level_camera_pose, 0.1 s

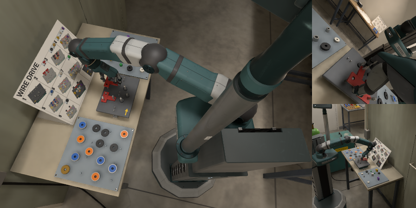R -181 863 487, -3 99 -11, 97 0 -24, 43, tips 15 6 124, 15 85 125, 6 44 66. Base. Camera 1827, 4 92 39, 100 -5 0
R455716372497599489597500476043t500500500i500500500m500500500 B500500500

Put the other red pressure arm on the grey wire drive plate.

R455716372497599488597500476028t500506500i500493500
